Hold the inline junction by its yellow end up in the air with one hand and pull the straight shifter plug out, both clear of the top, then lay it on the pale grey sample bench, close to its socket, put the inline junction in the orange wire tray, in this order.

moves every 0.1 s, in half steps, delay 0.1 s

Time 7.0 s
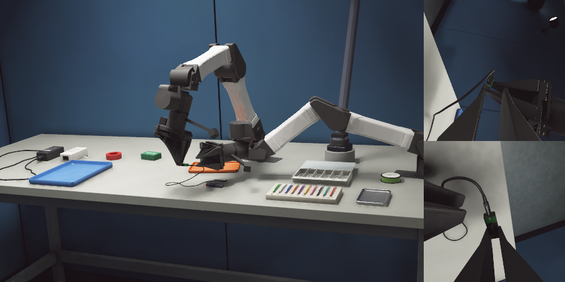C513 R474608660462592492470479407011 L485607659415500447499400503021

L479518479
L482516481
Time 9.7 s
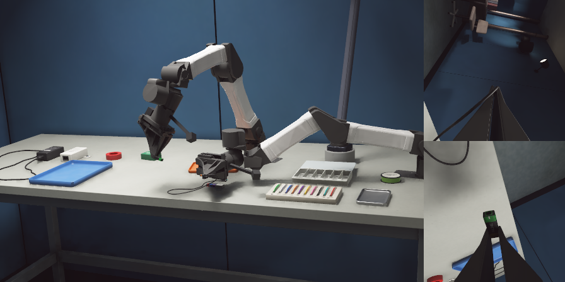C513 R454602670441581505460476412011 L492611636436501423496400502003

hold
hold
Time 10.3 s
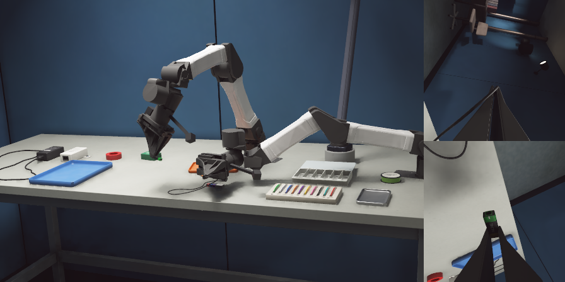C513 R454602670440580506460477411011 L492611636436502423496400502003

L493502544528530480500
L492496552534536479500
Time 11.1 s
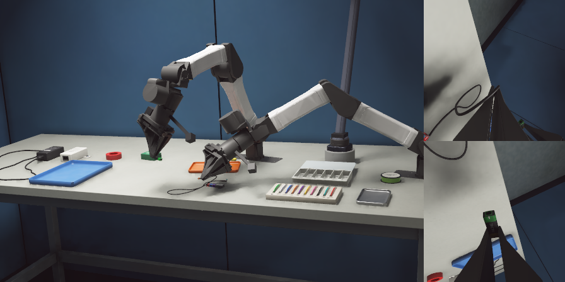C513 R454602670440580506460477411011 L489619653419549467459413472003

L494524540531530479500
L492528525524524484500
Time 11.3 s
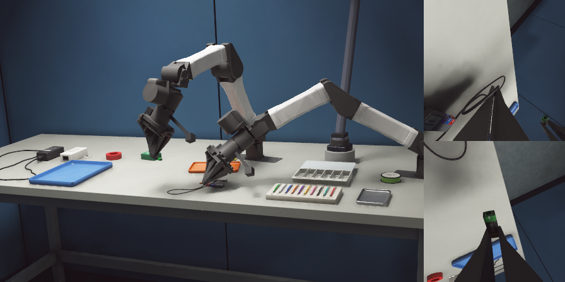C513 R454602670440580506460477411011 L490624660422561484446422468003

L497544513517520486500
L503558505510512488500
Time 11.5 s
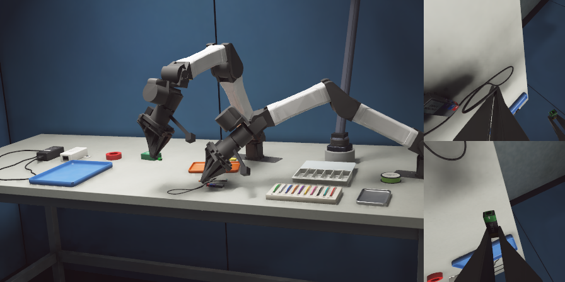C513 R454602670440580506460477411011 L488624663424564496440427467003

L507562501
L507548498501502493500
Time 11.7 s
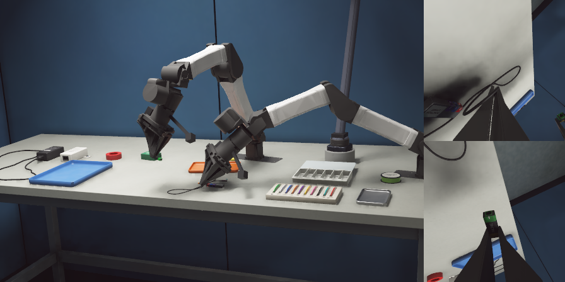C513 R454602670440580506460477411011 L488627664425566503437430467003

L505532497
hold
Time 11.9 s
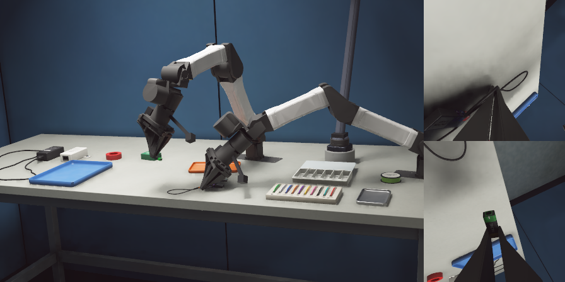C513 R454602670440580506460477411011 L488629664426567503436430467003

hold
L505522497501500496500
L503512497500500497510
L500500497500500500500
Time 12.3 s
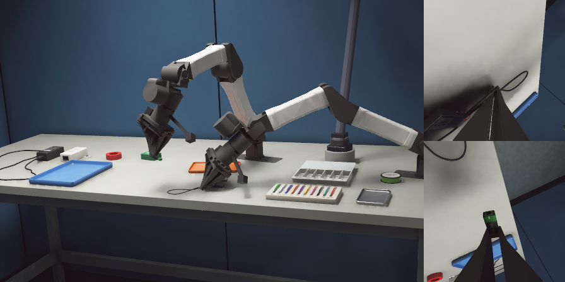C513 R454602670440580506460477411011 L488629664426567503436430467003

L503492497501500498506
L504494498
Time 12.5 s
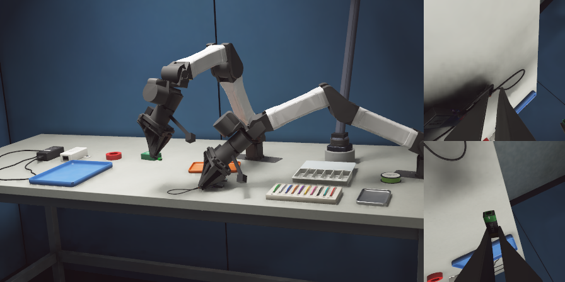C513 R454602670440580506460477411011 L487628664425566503437429468013

L505494497
L508490497
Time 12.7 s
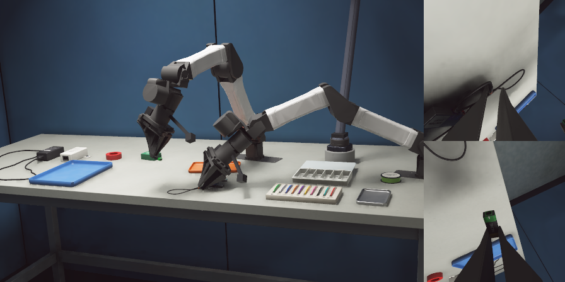C513 R454602670440580506460477411011 L487628664425566503437429468016

L512484495501500496508
L522464484500500497500
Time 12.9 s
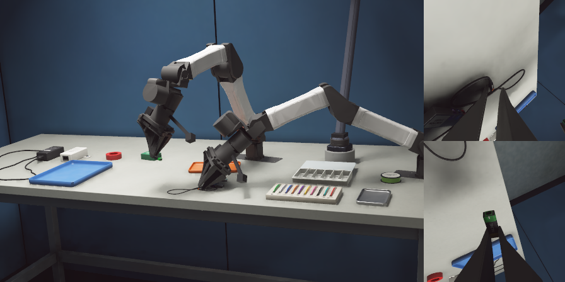C513 R454602670440580506460477411011 L487628663425566503437429468016

R499490502 L535454475501502498508
R511496515498498499500 L551440460
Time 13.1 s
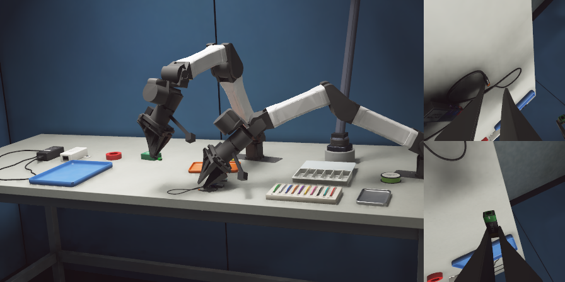C513 R454602670440580506460477411011 L489625662425566503437429468024

R526504534500498494500 L562428447502500501506
R554510560502496489500 L567426441
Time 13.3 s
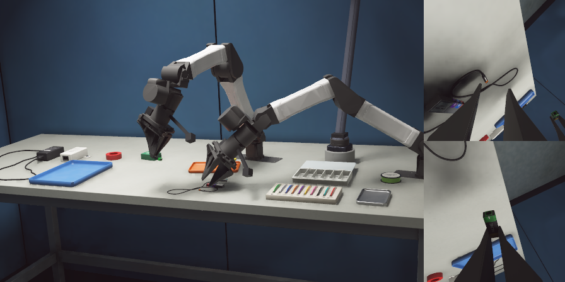C513 R454602671440580506460477411011 L493622659426567503436430468032

R571514583503494487500 L563428446
R581520599505492485500 L548446460
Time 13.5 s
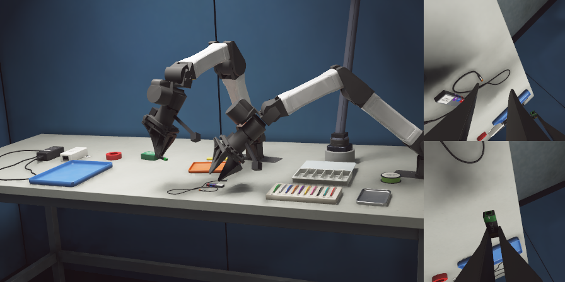C513 R459604675444582506460479411011 L500616653426567503436431467038

R587526607504492483500 L535466475
R593532613506492481500 L520482486
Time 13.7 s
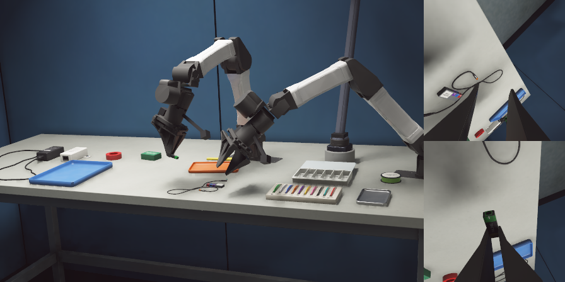C513 R467606685448585507461483409011 L505611649426567503436430467038

R597536614507492480500 L511488494500502500503
R596538610506492481500 L503486497
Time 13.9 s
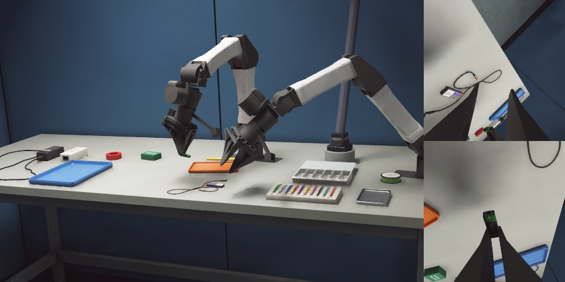C513 R476609696453588507462487408011 L507611648426567503436431467038

R588536600504494483500
R574542586503494484500
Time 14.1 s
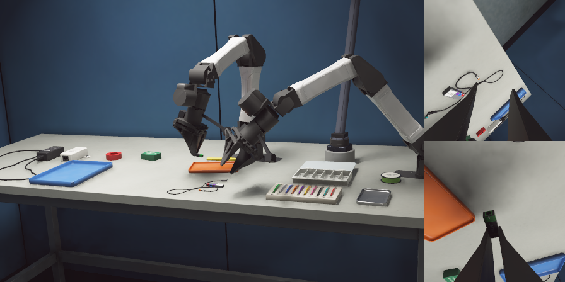C513 R485612706459591508464492407011 L507611648426568504435431468041

R559548570502494486500
R542554550501496490500
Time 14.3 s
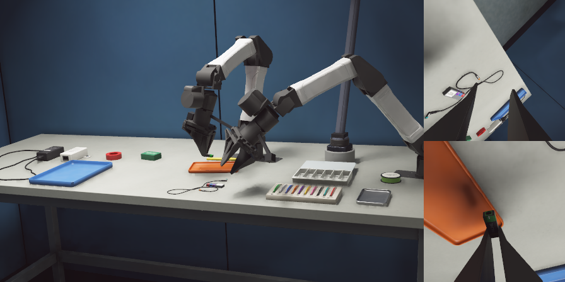C513 R492616715463592509465495407011 L507611648426568504435431468041

R529552533501496493500
R519550521502496494500
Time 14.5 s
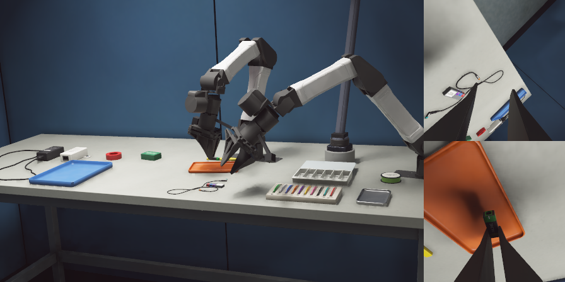C513 R497621720467594509466497406011 L507611648426568504435431468041

R511548515
R506540508503500497500
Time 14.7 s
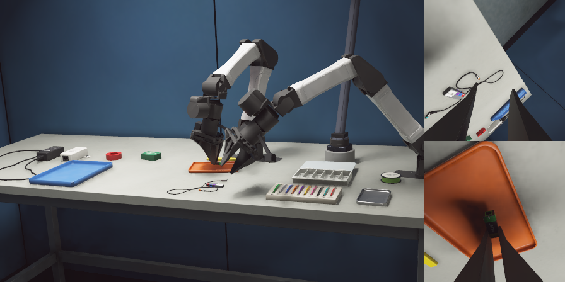C513 R499626722468594510467498406011 L507611648426568504435431468041

R505534504
R506530502
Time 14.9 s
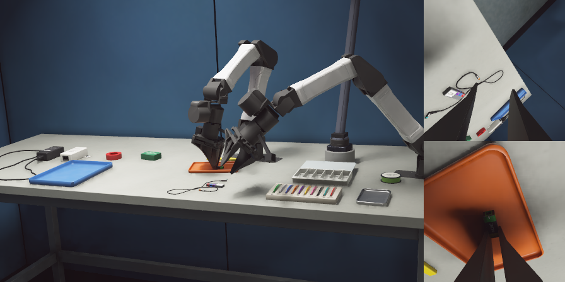C513 R499629723468594510467498406011 L507611648426568504435431468041

R505532504
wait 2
R506516502
R503504503500500497510
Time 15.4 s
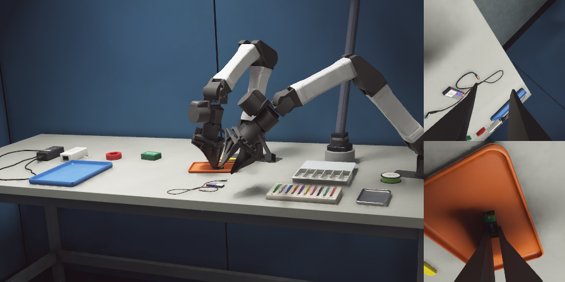C513 R499629723468594510467499405011 L507611648426568504435431468041

R503500503500500497508
R503498503501500498500
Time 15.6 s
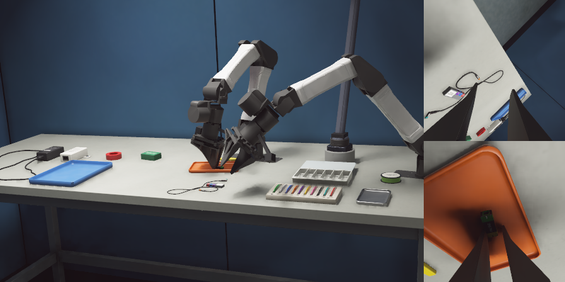C513 R499629723468594509467498405021 L507611648426568504435431468041

R503498503501500498503
R500496503501500498505
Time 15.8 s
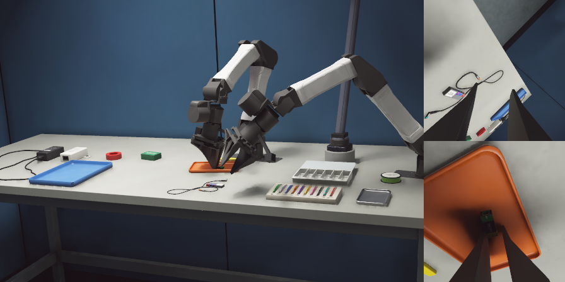C513 R499628723468594509467498405019 L507611648426568504435431468041

R500488503500500500500
R497474500499500502506
